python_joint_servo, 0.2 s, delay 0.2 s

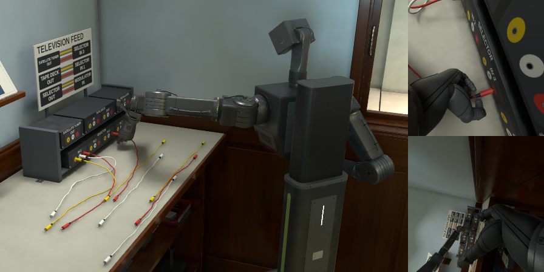R joints -49 10 7 126 131 -57 1, 245 -115 63, 2 86 50, 98 8 -18, 81, tips 13 -11 103, 18 89 104, 4 90 105, -10 90 102, -23 87 86. L joints 97 62 -115 76 -105 57 0, 617 490 45, 81 -4 -58, 49 -49 72, 11, tips 14 -23 90, 14 -56 92, 5 -36 62, -8 -34 55, -18 -33 50. Torso joints 630. Base. Camera -1489 1172 892, 83 -43 -36, -45 -89 3
right.servo_j([-0.847, 0.177, 0.114, 2.207, 2.291, -0.997, 0.018])
right.gripper.move(0.081)
right.move_thumb(0.013, -0.011, 0.103)
right.move_index(0.018, 0.089, 0.104)
right.move_middle(0.004, 0.090, 0.105)
right.move_ring(-0.010, 0.090, 0.102)
right.move_little(-0.023, 0.087, 0.086)
left.servo_j([1.695, 1.078, -2.015, 1.327, -1.835, 0.991, 0.002])
left.gripper.move(0.011)
left.move_thumb(0.014, -0.023, 0.090)
left.move_index(0.014, -0.056, 0.092)
left.move_middle(0.005, -0.036, 0.062)
left.move_ring(-0.008, -0.034, 0.055)
left.move_little(-0.018, -0.033, 0.050)
torso.move(0.630)
base.move(0.000, 0.000, 0.000)

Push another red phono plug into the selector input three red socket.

right.servo_j([-0.846, 0.176, 0.114, 2.204, 2.292, -0.998, 0.016])
right.move_thumb(0.013, -0.010, 0.103)
right.move_middle(0.003, 0.090, 0.105)
right.move_ring(-0.011, 0.090, 0.102)
right.move_little(-0.024, 0.088, 0.086)
left.servo_j([1.691, 1.079, -2.010, 1.327, -1.836, 0.991, 0.001])
left.gripper.move(0.004)
left.move_thumb(0.014, -0.028, 0.090)
left.move_index(0.015, -0.050, 0.092)
left.move_little(-0.017, -0.033, 0.050)
